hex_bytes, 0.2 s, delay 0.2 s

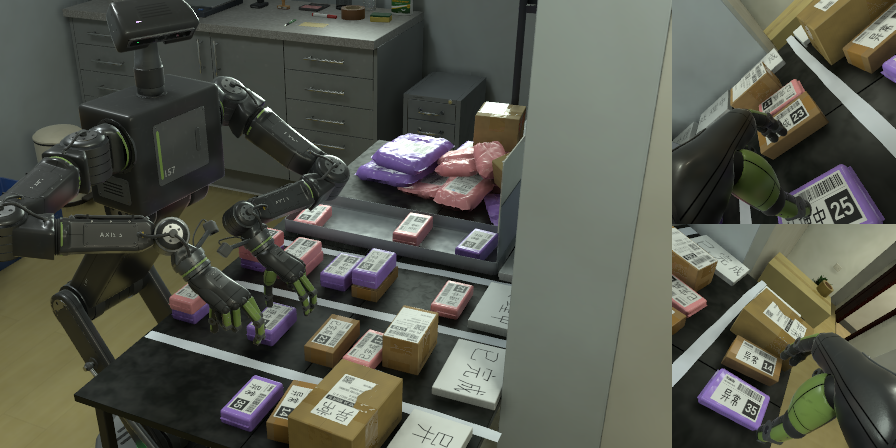R -205 889 1318, 7 100 -3, 90 -7 -44, 85, tips 15 -3 125, 24 97 126, 6 97 126, -10 40 66, -21 39 60. L -122 990 1567, 7 100 -3, -89 8 44, 83, tips 15 2 125, 24 -96 125, 6 -96 125, -10 -40 64, -22 -40 58. Base. Camera 1073, -1 45 89, 100 2 0

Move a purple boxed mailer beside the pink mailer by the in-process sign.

8008008008008008001DE80080080080080080080080080080080080080080080080386A828800800800219800800800800800800800800800800800800800800800800800800
